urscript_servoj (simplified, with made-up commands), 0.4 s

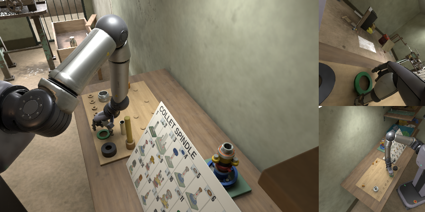R joints 124 21 -3 120 72 -29 -172, 354 -131 35, -1 0 -100, 13 99 0, 50, tips 13 -3 105, 12 82 105, 5 36 62, -8 34 55. Torso joints 844. Base. Camera -279 -522 730, 76 17 -62, 21 -98 -1
servoj([2.1627, 0.3585, -0.0507, 2.0951, 1.2543, -0.5073, -3.0027])
rq_move(97)
set_thumb([0.013, -0.003, 0.105])
set_index([0.012, 0.082, 0.105])
set_middle([0.005, 0.036, 0.062])
set_ring([-0.008, 0.034, 0.055])
set_torso([0.844])
set_base([0.000, 0.000, 0.0000])

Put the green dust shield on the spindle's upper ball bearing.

servoj([2.1038, 0.4297, -0.0030, 2.0579, 1.2100, -0.4478, -3.0068])
rq_move(98)
set_thumb([0.013, -0.004, 0.105])
set_torso([0.845])
set_base([0.000, 0.000, -0.0002])
